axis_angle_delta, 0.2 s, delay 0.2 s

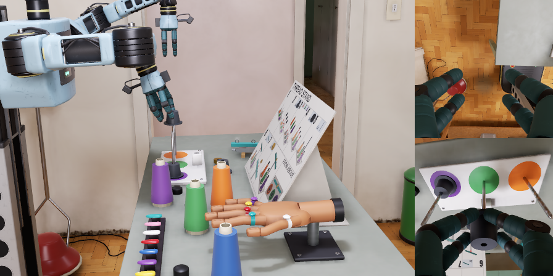R 396 -9 169, 34 -5 -94, 12 99 -1, 4, tips 19 -13 128, 19 8 126, -19 23 131, -19 -23 131. L 408 421 310, 0 0 -100, 0 -100 0, 50, tips 19 33 131, 19 -33 131, -19 -33 131, -19 33 131. Base. Camera 443 -1504 510, 5 96 -27, 100 -6 -3

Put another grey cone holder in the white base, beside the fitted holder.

right position: 0.0 -0.1 -8.6; rotation: 0.75 -0.66 0.04 0.4; gripper: 0.4; thumb: 0.0 0.0 0.0; index: 0.0 0.0 0.0; middle: 0.0 -1.7 -0.7; ring: 0.0 1.7 -0.6
left thumb: 0.0 0.0 0.0; index: 0.0 0.0 0.0; middle: 0.0 0.0 0.0; ring: 0.0 0.0 0.0
base: 0.0 0.0 0.0
